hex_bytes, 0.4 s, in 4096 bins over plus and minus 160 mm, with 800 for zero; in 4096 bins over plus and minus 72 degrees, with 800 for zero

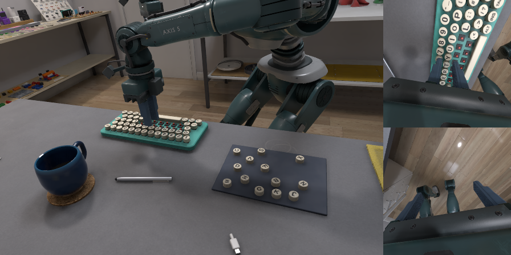R -157 198 984, 0 100 0, -41 0 91, 110. L -142 326 597, 0 100 0, 42 -1 91, 23. Base. Camera 385, -5 52 85, 99 10 0

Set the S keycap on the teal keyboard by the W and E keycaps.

8008008008008008000002D38147D18008027A2CA7800800800
